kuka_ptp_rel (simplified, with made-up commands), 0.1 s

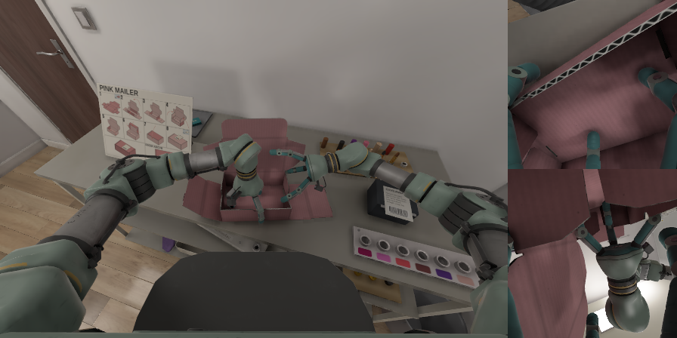R joints 56 44 -73 82 -55 63 31, 509 -85 119, -3 95 -32, -68 21 70, 142, tips 0 -90 142, 75 43 144, -75 43 144. L joints 65 16 -81 91 -143 109 128, 455 11 21, -9 -6 -99, 0 100 -7, 117, tips 0 65 147, 64 -35 145, -55 -30 147. Torso joints 383. Base. Head 0 49. Camera 101 -1 615, 66 0 -75, 0 -100 0

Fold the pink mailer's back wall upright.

R: PTP_REL {A1 -0.47, A2 0.31, A3 0.19, A4 0.94, A5 0.00, A6 -0.90, A7 -0.14}
R: SET_thumb({thumb_x 0.0, thumb_y 5.3, thumb_z 3.9})
R: SET_index({index_x -4.2, index_y -2.9, index_z 3.0})
R: SET_middle({middle_x 4.2, middle_y -2.9, middle_z 3.0})
L: GRIP(119.8)
